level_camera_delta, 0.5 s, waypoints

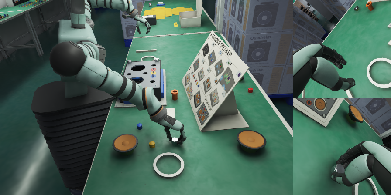R 51 594 613, 0 100 0, 93 0 -38, 17, tips 13 24 104, 17 53 105, 3 54 105. L -61 433 1450, 0 100 0, -99 0 13, 34, tips 12 -16 104, 18 -62 105, 4 -63 106. Base. Camera 612, -5 54 84, 100 9 0

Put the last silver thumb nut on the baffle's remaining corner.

R500461591499444499485t501513497i500491497m500495498 L500500500500500500501t500500500i500500500m500500500 B500500500
